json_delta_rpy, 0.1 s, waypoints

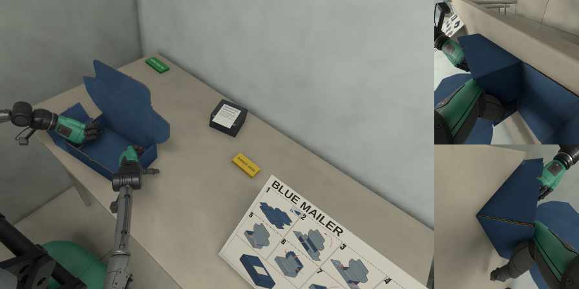R 494 -105 25, 74 -9 -67, 7 100 -7, 46, tips 17 -8 123, 22 53 126, 4 55 125, -13 55 122, -28 57 109. L 486 131 30, 82 8 -56, 7 97 24, 0, tips 16 -39 124, 21 -53 126, 5 -49 124, -12 -45 121, -27 -49 110. Base. Camera 137 -512 775, 59 25 -76, 52 -84 13

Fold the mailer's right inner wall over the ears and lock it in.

{"right": {"position": {"x": 3.3, "y": -8.0, "z": -17.7}, "rotation": {"roll": -0.7, "pitch": -1.7, "yaw": 0.1}, "grip": 0.45, "thumb": {"thumb_x": 0.0, "thumb_y": 0.1, "thumb_z": 0.0}, "index": {"index_x": -1.2, "index_y": -6.0, "index_z": -2.8}, "middle": {"middle_x": -0.2, "middle_y": -0.5, "middle_z": -0.3}, "ring": {"ring_x": 0.2, "ring_y": 0.6, "ring_z": 0.0}, "little": {"little_x": 0.1, "little_y": -0.1, "little_z": 0.0}}, "left": {"position": {"x": -1.2, "y": 2.2, "z": -11.4}, "rotation": {"roll": 0.1, "pitch": -0.8, "yaw": -0.9}, "thumb": {"thumb_x": 3.9, "thumb_y": -31.1, "thumb_z": -16.0}, "index": {"index_x": -1.7, "index_y": 19.5, "index_z": -8.9}, "middle": {"middle_x": 0.0, "middle_y": 5.8, "middle_z": -3.4}, "ring": {"ring_x": 0.3, "ring_y": 1.2, "ring_z": -0.6}, "little": {"little_x": 0.2, "little_y": -0.9, "little_z": 0.0}}, "base": {"forward": 0.0, "left": 0.1, "turn_left": 0.0}}
